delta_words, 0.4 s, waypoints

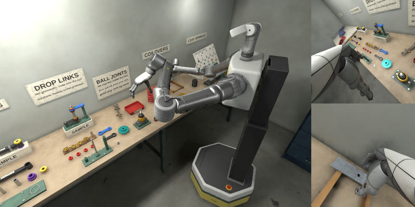R 76 919 1668, 1 100 0, -61 1 80, 72, tips 11 7 134, 26 95 135, 7 95 135, -11 43 71. L -117 619 955, 0 100 0, 94 0 33, 104, tips 9 10 133, 25 -112 135, 6 -113 135, -11 -113 131. Base. Camera 987, -3 60 80, 100 5 0

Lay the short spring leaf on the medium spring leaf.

R right 1 down 32 away 1 tipleft 1 open 1t500500500i500500500m500500500r500500500 L right 1 B500500500
